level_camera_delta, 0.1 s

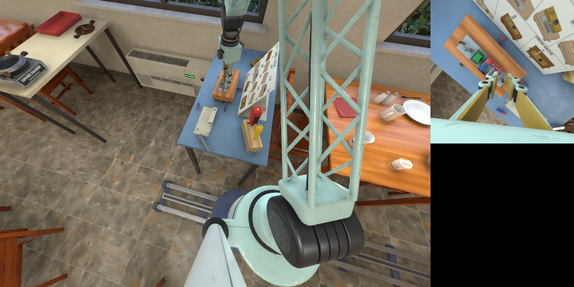R 72 659 757, 0 100 2, 36 2 -93, 26. Base. Camera 793, 0 90 43, 100 0 0

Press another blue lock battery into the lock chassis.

R499500460498457499500 B500500500
